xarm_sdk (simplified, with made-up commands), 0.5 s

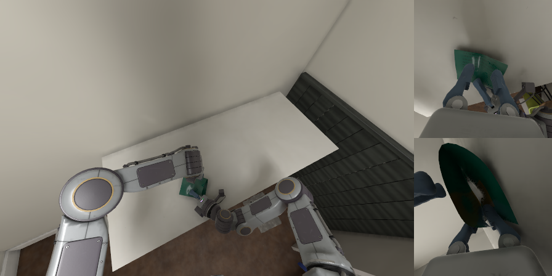R 323 45 938, 65 64 -42, -30 -29 -91, 1. L 387 28 992, 0 0 -100, -37 -93 0, 31. Base. Head -6 60. Camera 226 -7 1602, 49 -5 -87, -10 -99 0
right.set_servo_cartesian([322.9, 45.3, 937.7, -114.7, 0.2, -45.7])
right.set_gripper_position(15)
left.set_servo_cartesian([387.0, 27.6, 991.8, 179.8, -0.1, -21.9])
left.set_gripper_position(364)
base.move(0.0, 0.0, 0.0)
head.move(-5.8, 60.3)

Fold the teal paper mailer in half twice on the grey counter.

right.set_servo_cartesian([322.6, 45.5, 935.0, -114.9, 0.2, -45.7])
right.set_gripper_position(0)
left.set_servo_cartesian([386.7, 27.8, 991.7, 179.8, -0.1, -21.9])
base.move(-0.1, -0.1, 0.0)
head.move(-5.9, 60.3)
